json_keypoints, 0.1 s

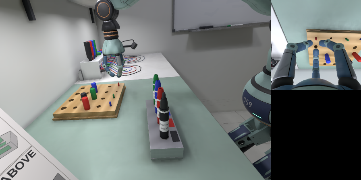R 592 -99 87, 0 0 -100, 50 87 0, 21, tips 0 -19 146, 16 9 146, -16 10 146. Base. Camera 475 514 277, 6 -91 -41, -100 -3 -9
{"arm": {"points": [592.7, -99.3, 207.2, 582.0, -117.3, 87.3, 602.8, -81.4, 87.2], "thumb": [0.0, -18.8, 146.3], "index": [16.0, 9.4, 146.1], "middle": [-16.2, 9.6, 146.4]}, "base": [0.0, 0.0, 0.000]}

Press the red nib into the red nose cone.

{"arm": {"points": [592.9, -98.7, 201.3, 582.7, -115.9, 81.3, 602.5, -81.7, 81.3], "thumb": [0.0, -16.7, 146.2], "index": [14.4, 8.4, 146.1], "middle": [-14.3, 8.7, 146.4]}, "base": [-0.2, -0.1, 0.000]}
